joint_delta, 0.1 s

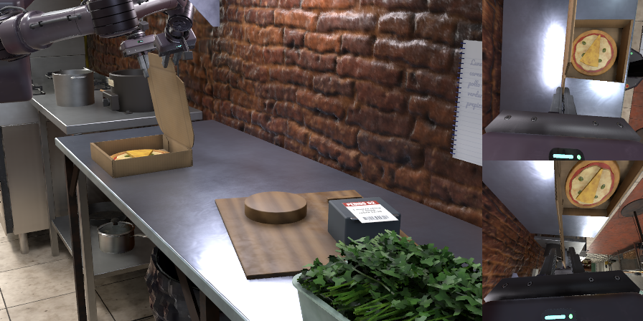R joints 107 54 -95 101 -50 33 60, 537 -75 325, 11 73 -67, -99 0 -17, 24. L joints 130 42 -127 100 -56 27 -119, 548 163 263, 17 -28 -95, -98 -1 -17, 2. Torso joints 808. Base. Camera -115 -1749 519, 45 85 -27, 88 -47 -1

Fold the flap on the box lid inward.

R497520504534517461488496 L501502500502501499500501 B500500500
